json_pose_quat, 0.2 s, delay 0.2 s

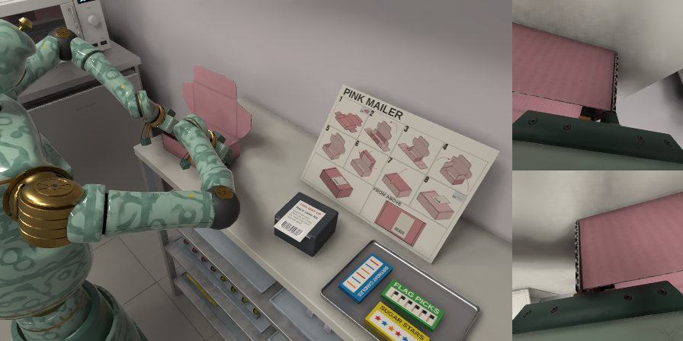R 598 -82 21, 59 6 -81, -9 100 1, 9. L 569 126 31, 61 7 -79, -12 99 -1, 10. Base. Camera 14 -836 775, 52 56 -65, 72 -69 0
{"right": {"position": [0.598, -0.082, 0.021], "rotation": [0.310, -0.043, 0.949, 0.019], "gripper": 0.009}, "left": {"position": [0.569, 0.126, 0.031], "rotation": [0.324, -0.056, 0.944, 0.016], "gripper": 0.010}, "base": [0.000, 0.000, 0.000]}

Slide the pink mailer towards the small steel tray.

{"right": {"position": [0.598, -0.081, 0.016], "rotation": [0.325, -0.046, 0.944, 0.029], "gripper": 0.000}, "left": {"position": [0.570, 0.127, 0.009], "rotation": [0.321, -0.060, 0.945, 0.022], "gripper": 0.009}}
